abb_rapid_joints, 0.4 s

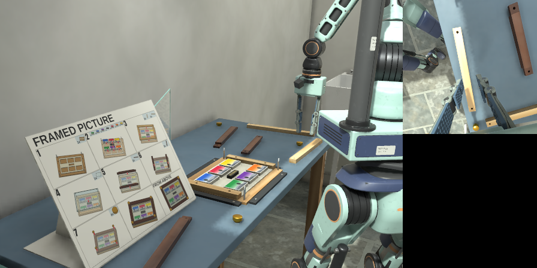R joints 23 30 44 135 -42 30 -90, 350 99 89, -1 2 -100, 57 82 1, 35. Torso joints 385. Base. Camera -1103 680 516, 95 -13 -29, -13 -99 2
MoveAbsJ [23.0,30.0,44.0,134.8,-42.3,29.6,-89.9], vmax, fine, tool0;
g_MoveTo 35.3;
Set_torso [385.0];
Set_base [0.0,0.0,0.0];

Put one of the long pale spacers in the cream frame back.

MoveAbsJ [21.9,33.7,37.3,133.6,-47.2,26.1,-85.0], vmax, fine, tool0;
